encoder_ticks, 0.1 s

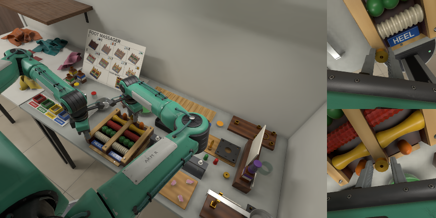R joints 88 12 -101 87 89 -79 -91, 580 37 68, -1 1 -100, 23 97 0, 35. L joints 77 42 -93 135 75 -88 61, 374 132 68, 0 0 -100, -53 -85 0, 24. Torso joints 604. Base. Camera 149 -403 780, 59 36 -73, 58 -81 6
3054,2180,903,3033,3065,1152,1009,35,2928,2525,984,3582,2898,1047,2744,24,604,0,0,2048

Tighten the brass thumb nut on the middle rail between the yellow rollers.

3050,2181,908,3036,3055,1148,748,0,2951,2525,957,3583,2898,1069,2403,0,604,0,0,2048
